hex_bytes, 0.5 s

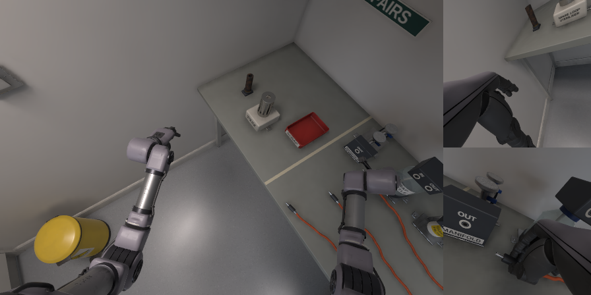R 586 787 208, 6 99 11, 96 -9 27, 8, tips 14 33 124, 21 57 126, 5 56 125, -11 40 59, -27 38 55. L -208 783 338, 0 100 0, -24 0 -97, 96, tips 15 12 123, 26 -105 124, 5 -106 125, -16 -106 122, -40 -102 103. Base. Camera 827, 0 92 39, 100 0 0

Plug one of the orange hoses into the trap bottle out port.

6AB67A5AD9B493CB81FFF7FB80F7FA8007F48018008008007FF80B7ED7FF80B7ED800800800800800800000800800800800800800800800800800800800800800800800800800
